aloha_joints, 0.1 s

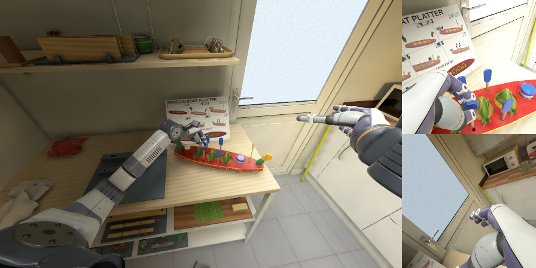R joints 89 48 -69 137 -150 91 -27, 539 -111 488, 71 62 -33, 67 -75 1, 96, tips 15 -12 123, 21 106 124, 4 106 125, -13 107 122, -28 104 102. L joints 30 37 -19 94 48 -63 39, 647 248 165, 12 -51 -85, -98 -19 -2, 0, tips 14 -38 124, 24 -52 125, 6 -55 125, -10 -43 56, -22 -42 51. Torso joints 809. Base. Head 24 38. Camera 129 35 673, 72 32 -62, 40 -91 0
[0.529, 0.638, -0.323, 1.632, 0.842, -1.096, 0.686, 0.00, 0.014, -0.038, 0.124, 0.024, -0.052, 0.125, 0.006, -0.055, 0.125, -0.010, -0.043, 0.056, -0.022, -0.042, 0.051, 1.561, 0.844, -1.201, 2.384, -2.610, 1.588, -0.475, 1.00, 0.015, -0.012, 0.123, 0.021, 0.106, 0.124, 0.004, 0.106, 0.125, -0.013, 0.107, 0.122, -0.028, 0.104, 0.102, 0.809, 0.000, 0.000, 0.000, 0.416, 0.663]

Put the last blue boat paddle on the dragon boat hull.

[0.527, 0.635, -0.323, 1.635, 0.829, -1.099, 0.704, 0.00, 0.017, -0.055, 0.119, 0.022, -0.043, 0.122, 0.005, -0.047, 0.121, -0.010, -0.043, 0.056, -0.021, -0.041, 0.052, 1.561, 0.844, -1.201, 2.384, -2.609, 1.588, -0.475, 1.00, 0.015, -0.012, 0.123, 0.021, 0.106, 0.124, 0.004, 0.106, 0.125, -0.013, 0.107, 0.122, -0.028, 0.104, 0.102, 0.809, 0.000, 0.000, 0.000, 0.416, 0.663]
